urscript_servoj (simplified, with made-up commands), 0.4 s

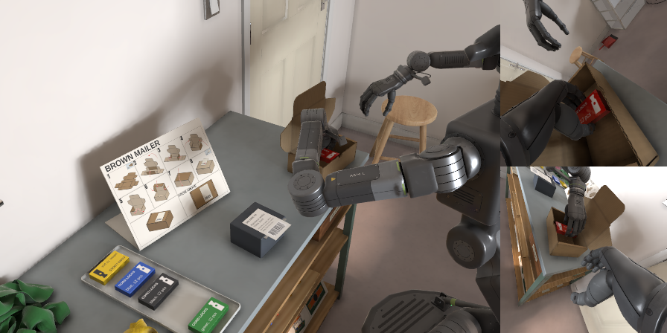R joints 101 52 -99 100 112 -41 -28, 518 -129 911, 7 16 -99, 40 90 17, 61, tips 15 9 125, 22 85 125, 3 84 125, -13 85 122, -28 87 109. L joints 67 44 -62 99 83 -59 -37, 523 116 840, 21 -1 -98, -19 98 -5, 46, tips 15 -15 124, 21 -76 126, 4 -76 126, -13 -72 122, -27 -72 109. Torso joints 224. Base. Camera -459 1198 1831, 64 -50 -59, -61 -79 0
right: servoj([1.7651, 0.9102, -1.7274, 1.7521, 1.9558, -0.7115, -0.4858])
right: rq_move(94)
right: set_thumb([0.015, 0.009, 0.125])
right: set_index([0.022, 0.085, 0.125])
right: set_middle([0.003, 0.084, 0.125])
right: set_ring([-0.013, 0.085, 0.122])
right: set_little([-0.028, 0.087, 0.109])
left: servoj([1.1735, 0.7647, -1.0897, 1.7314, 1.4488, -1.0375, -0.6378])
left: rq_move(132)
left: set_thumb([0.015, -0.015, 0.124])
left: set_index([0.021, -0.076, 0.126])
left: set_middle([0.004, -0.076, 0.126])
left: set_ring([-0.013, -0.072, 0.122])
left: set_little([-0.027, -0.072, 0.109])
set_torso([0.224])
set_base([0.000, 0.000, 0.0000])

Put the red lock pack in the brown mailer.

right: servoj([1.7643, 0.9099, -1.7274, 1.7513, 1.9565, -0.7116, -0.4866])
right: set_index([0.021, 0.085, 0.125])
right: set_middle([0.004, 0.085, 0.125])
right: set_little([-0.027, 0.086, 0.109])
left: servoj([1.0996, 0.7531, -1.1080, 1.6954, 1.4126, -0.9685, -0.6870])
left: rq_move(171)
left: set_thumb([0.014, -0.038, 0.120])
left: set_index([0.021, -0.063, 0.124])
left: set_middle([0.004, -0.069, 0.124])
left: set_ring([-0.012, -0.069, 0.121])
set_base([0.000, 0.000, -0.0002])
